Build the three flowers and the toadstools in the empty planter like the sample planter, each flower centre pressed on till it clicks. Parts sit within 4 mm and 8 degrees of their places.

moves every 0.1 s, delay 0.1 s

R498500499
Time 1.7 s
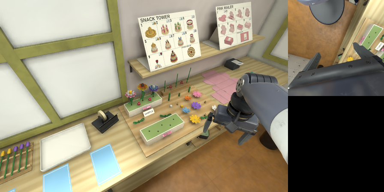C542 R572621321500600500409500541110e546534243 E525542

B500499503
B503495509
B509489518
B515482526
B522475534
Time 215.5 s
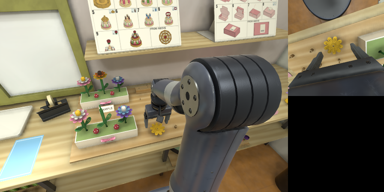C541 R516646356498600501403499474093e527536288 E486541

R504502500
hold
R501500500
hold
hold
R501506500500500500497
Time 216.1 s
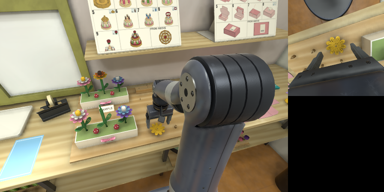C541 R518647356499600500403499475093e528536290 E486541

R501513500
R501519501499501500500
R501520500
R501519500500500500500
R501514500
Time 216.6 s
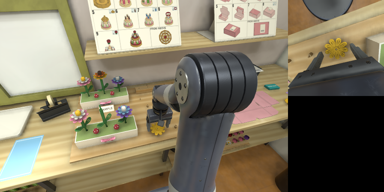C542 R518655357499600499403499476090e527538295 E486541

R501508500
hold
hold
R500499499500500500482
hold
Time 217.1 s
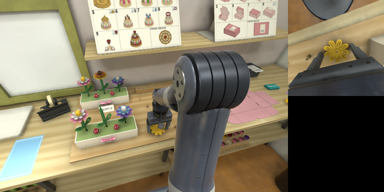C541 R518659357499600500403499476090e527539298 E486541

hold
hold
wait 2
R501490500
R501479500
R501466500
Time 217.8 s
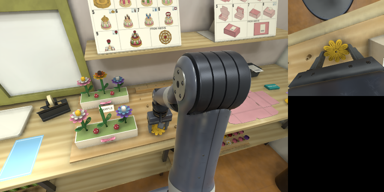C542 R518657356500600499403499476076e527538297 E486541

R499457500
R491451500
R481451501
R470457502500499500500
R462463503
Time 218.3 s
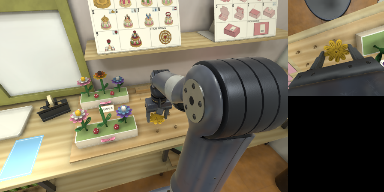C541 R514634357500600500403500476076e528535284 E486541

R458466504500499501500
R457467504500498501500
R458468504
R456468504
R454472504500499501500
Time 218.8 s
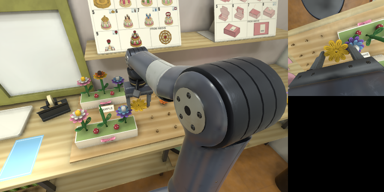C541 R494617359500600500404500473076e524535283 E486541

R453477504500498501500
R456484504
R461491504500499500500
R471495503
R481498502
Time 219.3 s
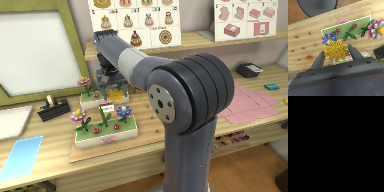C541 R467604361500600500404500471076e515538291 E486541

R489499501
R493499500
R496499500
hold
hold
